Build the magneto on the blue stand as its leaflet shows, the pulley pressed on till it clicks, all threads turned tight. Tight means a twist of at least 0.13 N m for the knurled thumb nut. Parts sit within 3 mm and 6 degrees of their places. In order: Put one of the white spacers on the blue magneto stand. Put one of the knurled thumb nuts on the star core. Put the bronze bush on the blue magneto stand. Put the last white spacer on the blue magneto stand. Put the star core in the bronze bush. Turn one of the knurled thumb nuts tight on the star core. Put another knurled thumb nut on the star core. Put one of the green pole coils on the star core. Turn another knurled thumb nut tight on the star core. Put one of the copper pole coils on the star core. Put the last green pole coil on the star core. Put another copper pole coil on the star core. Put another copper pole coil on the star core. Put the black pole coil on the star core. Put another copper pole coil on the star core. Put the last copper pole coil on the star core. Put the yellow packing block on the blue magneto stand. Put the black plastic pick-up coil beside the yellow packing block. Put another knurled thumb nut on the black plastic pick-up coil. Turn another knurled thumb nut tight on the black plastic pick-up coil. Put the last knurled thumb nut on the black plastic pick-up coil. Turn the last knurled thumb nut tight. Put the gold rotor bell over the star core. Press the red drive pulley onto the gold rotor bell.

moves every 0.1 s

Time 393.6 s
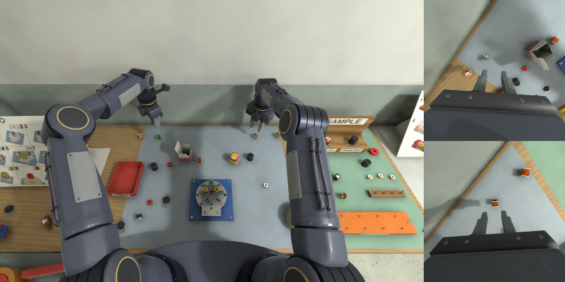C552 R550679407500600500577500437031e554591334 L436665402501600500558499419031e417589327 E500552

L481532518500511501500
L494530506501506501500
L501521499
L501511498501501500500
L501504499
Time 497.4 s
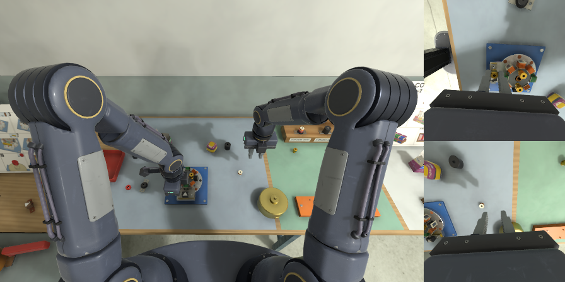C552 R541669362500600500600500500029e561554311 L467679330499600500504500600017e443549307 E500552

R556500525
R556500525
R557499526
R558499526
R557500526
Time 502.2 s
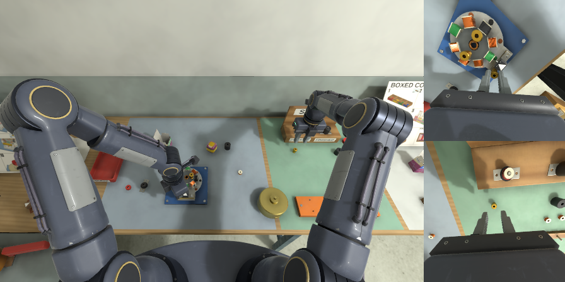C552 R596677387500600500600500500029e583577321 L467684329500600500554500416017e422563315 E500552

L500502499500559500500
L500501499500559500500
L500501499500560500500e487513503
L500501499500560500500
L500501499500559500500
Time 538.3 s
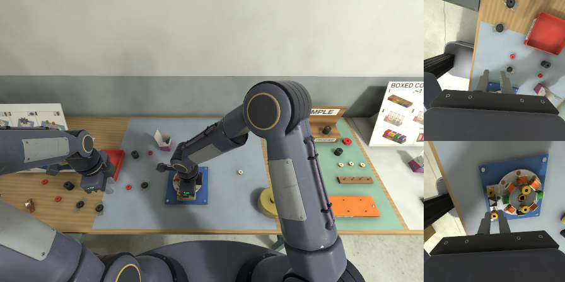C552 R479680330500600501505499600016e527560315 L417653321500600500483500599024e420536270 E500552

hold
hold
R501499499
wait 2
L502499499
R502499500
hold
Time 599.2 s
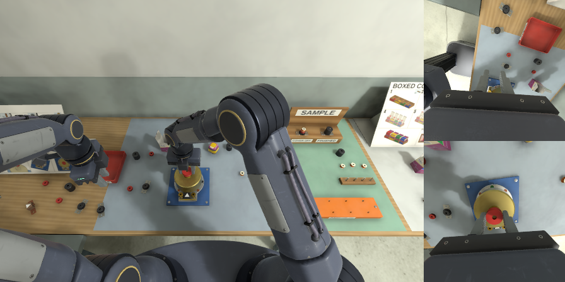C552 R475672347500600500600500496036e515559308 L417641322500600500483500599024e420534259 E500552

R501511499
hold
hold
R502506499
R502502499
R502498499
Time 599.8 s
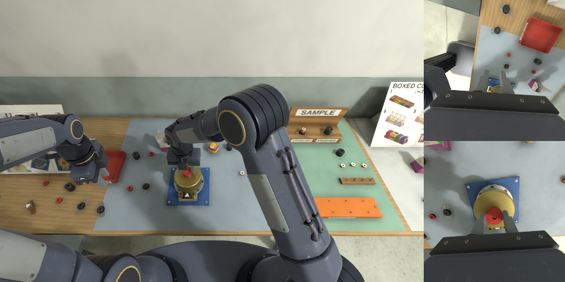C552 R475672347500600500600500496036e515559308 L417641322500600500483500599024e420534260 E500552

R502494498
hold
R501494499
hold
hold
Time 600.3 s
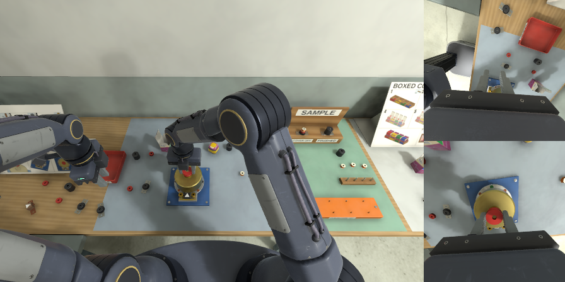C552 R475672346500600500600500496036e516558307 L417640321500600500483500599024e420534259 E500552

hold
R500496499
hold
hold
hold
hold
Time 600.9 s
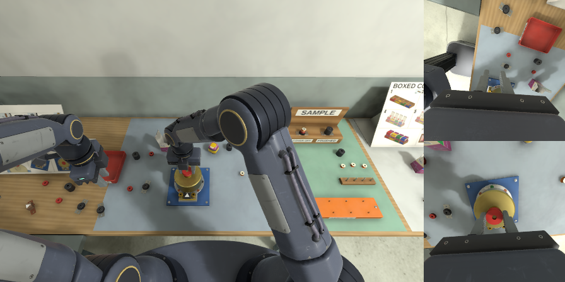C552 R475672346500600500600500496036e516558307 L417640321500600500483500599024e420534259 E500552

R501499499
R501500499
R501501499
R501501499
hold
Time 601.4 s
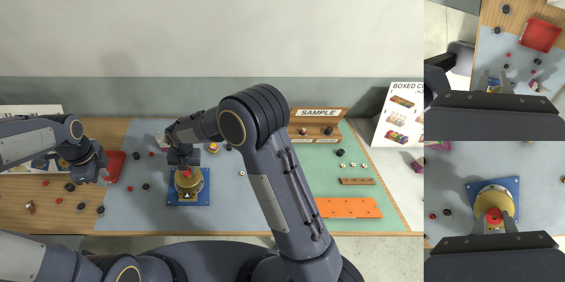C552 R475673346500600500600500496036e515559307 L417640321500600500483500599024e420534259 E500552

hold
hold
hold
R502499499500500500514
hold
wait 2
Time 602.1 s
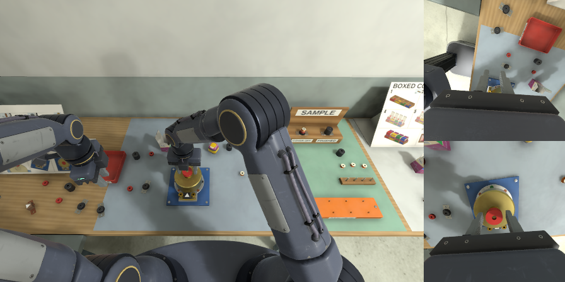C552 R475672346500600500600500496050e515558307 L417641321500600500483500599024e420534259 E500552

R501497499
R500487500
R502475498
R513469491
R526471482
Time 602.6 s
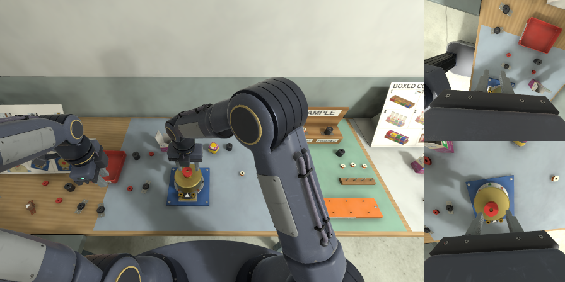C552 R477664345500600500600500496050e519553304 L417641321500600500483500599024e420534259 E500552

R539478473
R546484467
R550488465
R548489467
R541491471
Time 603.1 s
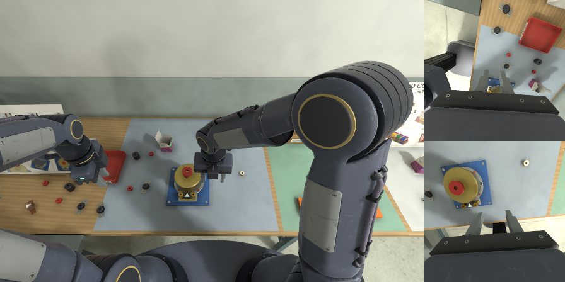C552 R500656330500600500600500496050e537539291 L417641321500600500483500599024e420534259 E500552

R531493478
R518496488
R507498495
hold
hold
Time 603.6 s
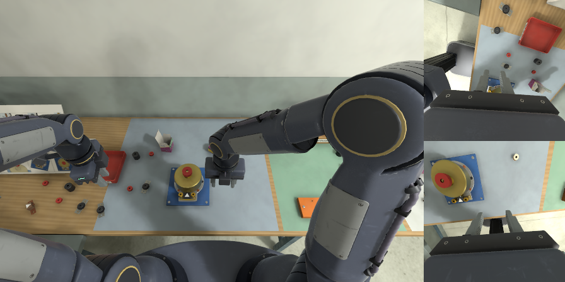C552 R508654324500600500600500496050e543536286 L417641322500600500483500599024e420534259 E500552

hold
hold
hold
hold
hold
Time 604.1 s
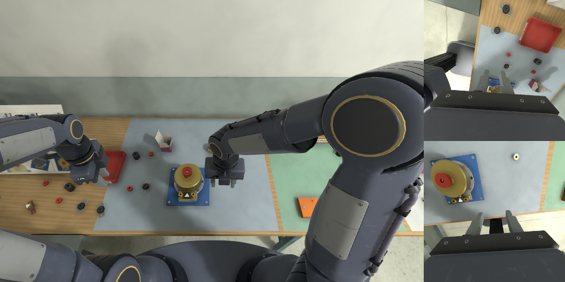C552 R508654324500600500600500496050e543536286 L417641322500600500483500599024e420534259 E500552

hold
hold
hold
hold
hold
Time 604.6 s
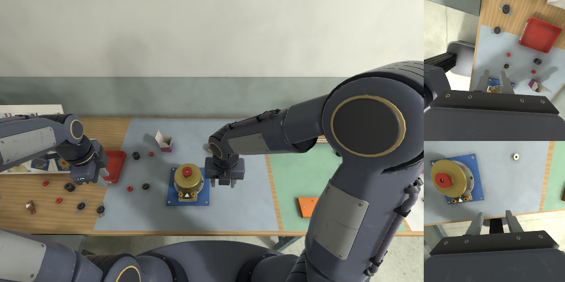C552 R508654324500600500600500496050e543536286 L417641322500600500483500599024e420534259 E500552

done
